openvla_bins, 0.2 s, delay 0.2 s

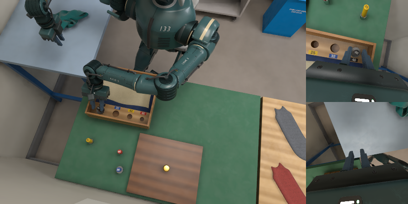R -447 -295 957, 0 32 95, 20 -93 31, 20. L -259 24 928, -10 74 67, -98 -20 8, 30. Base. Camera 961, 0 -32 -95

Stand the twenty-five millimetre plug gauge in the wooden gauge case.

128 128 128 128 128 128 47 120 153 109 123 131 142 93 128 128 128
